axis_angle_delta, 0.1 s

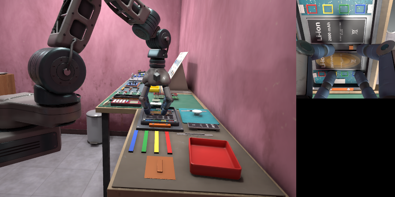R 501 -134 34, 0 0 -100, -3 100 0, 62, tips 0 -41 157, 41 0 158, 0 40 157, -41 0 157. Base. Camera -26 -689 240, 64 74 -21, 76 -65 3

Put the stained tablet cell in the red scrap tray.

position: -0.1 0.0 -0.1; rotation: -0.73 0.66 0.17 0.2; gripper: 5.4; thumb: 0.0 0.5 0.0; index: -0.6 0.0 0.0; middle: 0.0 -0.4 0.0; ring: 0.5 0.0 0.0
base: 0.0 0.0 0.0
